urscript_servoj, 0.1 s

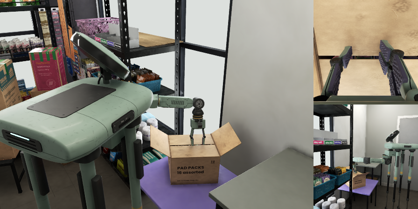R joints -26 96 96 85 69 85 93, 725 -197 781, -21 -12 -97, -49 87 0, 56. Torso joints 599. Base. Camera -600 -632 1641, 81 44 -40, 47 -88 -2
servoj([-0.4451, 1.6755, 1.6800, 1.4922, 1.2112, 1.4816, 1.6206])
rq_move(137)
set_torso([0.599])
set_base([0.000, 0.000, 0.0000])

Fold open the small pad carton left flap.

servoj([-0.4444, 1.6692, 1.6856, 1.4917, 1.2167, 1.4753, 1.6217])
